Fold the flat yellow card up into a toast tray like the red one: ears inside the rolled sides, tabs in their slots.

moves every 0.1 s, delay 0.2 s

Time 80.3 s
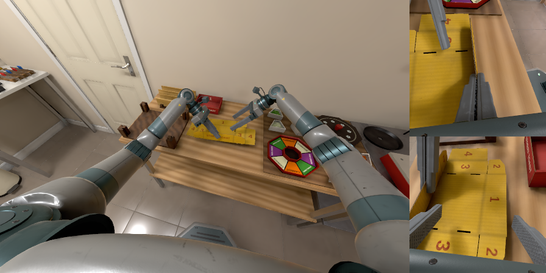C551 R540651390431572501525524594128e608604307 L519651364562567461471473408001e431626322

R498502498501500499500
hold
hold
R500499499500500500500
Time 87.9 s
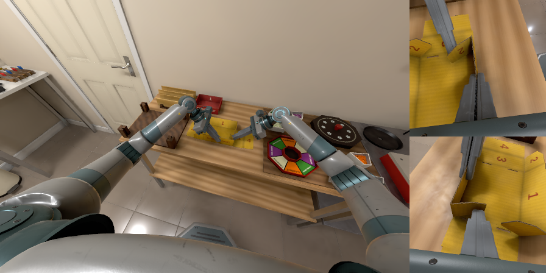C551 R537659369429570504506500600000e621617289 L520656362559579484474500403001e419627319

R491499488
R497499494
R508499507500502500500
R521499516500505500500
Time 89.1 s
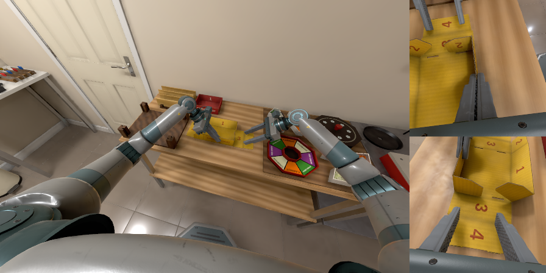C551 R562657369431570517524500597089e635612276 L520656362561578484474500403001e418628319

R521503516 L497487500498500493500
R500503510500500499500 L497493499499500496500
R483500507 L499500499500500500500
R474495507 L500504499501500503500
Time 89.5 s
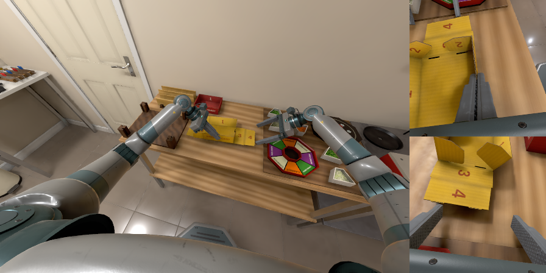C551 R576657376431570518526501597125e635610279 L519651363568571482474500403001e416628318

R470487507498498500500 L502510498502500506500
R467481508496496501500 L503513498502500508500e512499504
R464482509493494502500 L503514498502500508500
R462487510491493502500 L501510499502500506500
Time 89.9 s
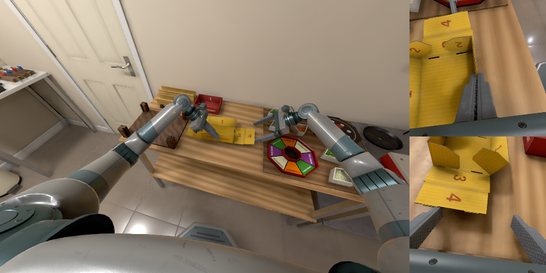C551 R568655378431571516525501597125e631610285 L519653363565574483474500403001e417628319

R462493509489493502500
R463496509489494502504
R467497508491495501500
R472498506493496501500
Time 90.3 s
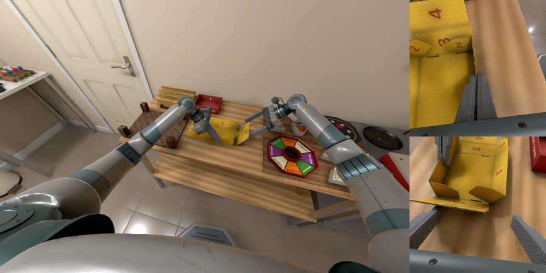C551 R556652382429570503517513598125e620607297 L520656362560579485474501403001e419628319

R481498504496498500500
hold
hold
hold
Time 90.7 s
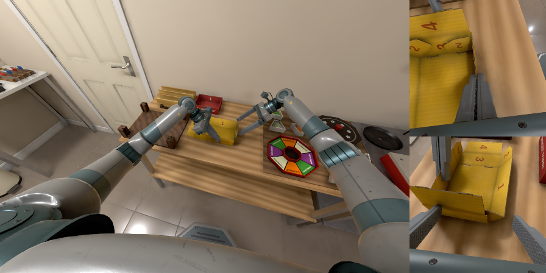C551 R547652384428569494512521597128e612605304 L520656362560579485474501403001e419628319

hold
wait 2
R498498494499500500479
R495497489498500500460
R493496486496501501468
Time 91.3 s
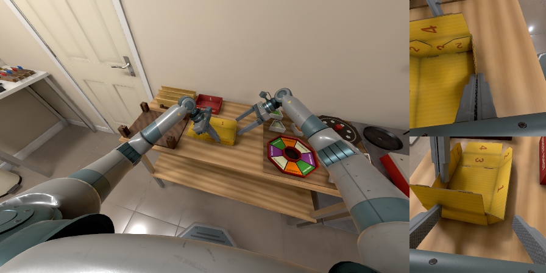C551 R547651384428569494512521597117e612605304 L520656362560579485474501403001e419628319

R490495486495502501500
R489494491495505501500
R487492496496507501496
R488494501498508501500
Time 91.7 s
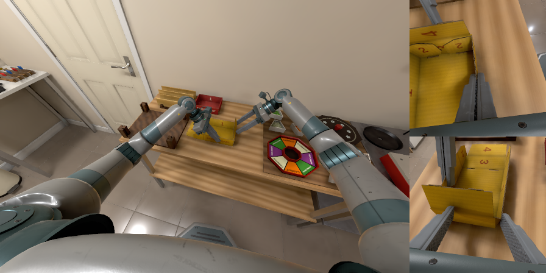C551 R544650380427568492514526596085e614606302 L520656362560579485474501403001e419628319

R489495503499509501493
R490499504502507500500
R490501504504505499492
R488503505505503499500
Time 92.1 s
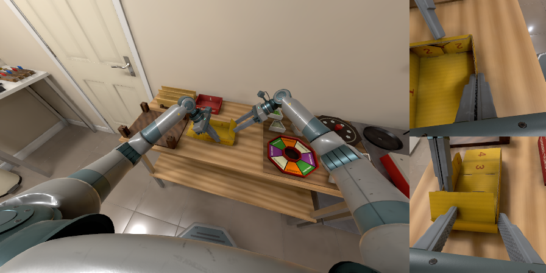C551 R542649381427568498523527594074e616607300 L520656362560579484474500403001e419628319

R487506505505503499509 L503499499
R493506505503508499500 L506499497500501500500
R503507503501515499514 L508499495
R514504499500521498500 L509499494
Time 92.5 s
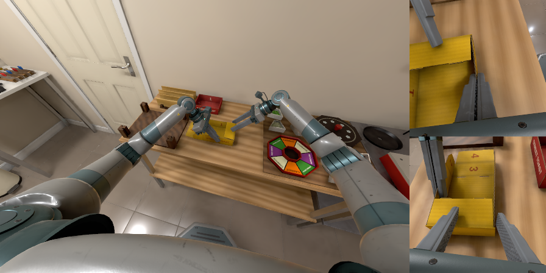C551 R539649383428569504526522594077e616608300 L520656362560579485475500403001e419628319

R520501495499524498500e526511471 L510499492
R521500491499524498500 L512499491
R521500490499524498500 L512499491
R520500488498524499500 L513499491
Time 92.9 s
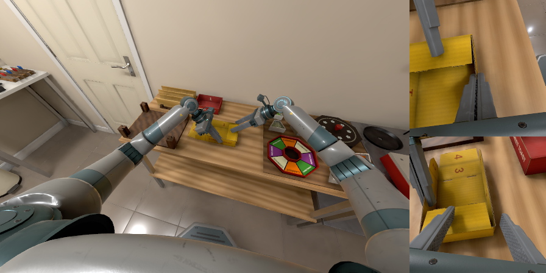C551 R544651382433571522551522583083e624612290 L523656360559579484474500403001e421628319

R521500487498524499500 L514499490
R521500485498524499500 L515499489500501500500
R522500484498524499500 L515499489
R521500483498524499500 L514499490
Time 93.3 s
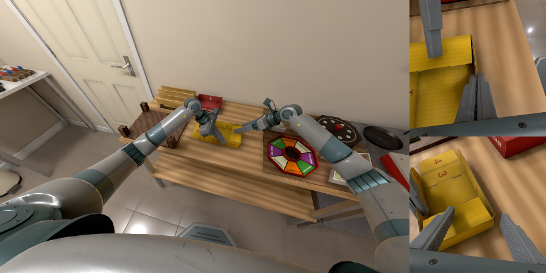C551 R551651378443573538572523565083e632613280 L528656357559579484474500403001e424629319

R520500483497524499495 L514499490
R517499482497523499500 L514499490
R516499483497523499494 L513499490
R514499483497524500500 L512499491
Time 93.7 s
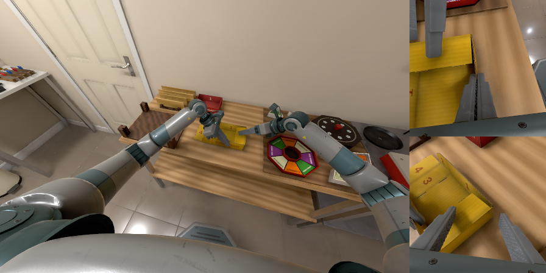C551 R558651373456575550588524541078e637614272 L533656354559579484474500404001e427630319

R512499484498524500488 L511499492
R508499484498524500500 L510499493
R504498486497523500488 L508499493
R499498489497523500500
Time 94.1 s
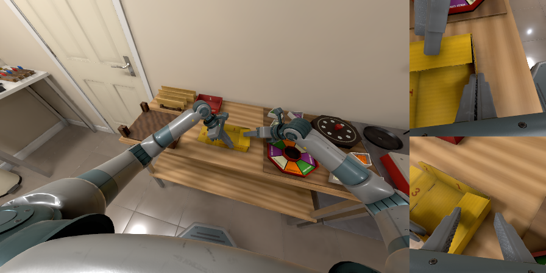C551 R562651368469576557595525518061e638617268 L537656352559579484474500404001e430630319

R495498492497524500489
R492498494497524500500
R492498495497523501500
R492501497498516500500
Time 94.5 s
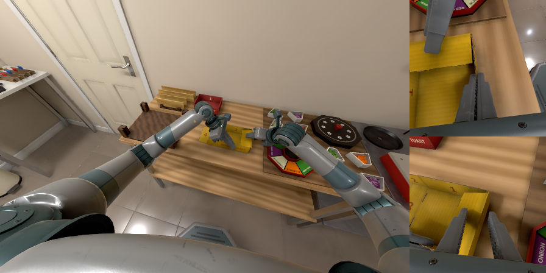C551 R562650364487578561596526487038e630624269 L539656351559579484474500404001e431631319

R492504499499508498496
R494509500498502494500
R497512500497500491495
R500514500497500488500
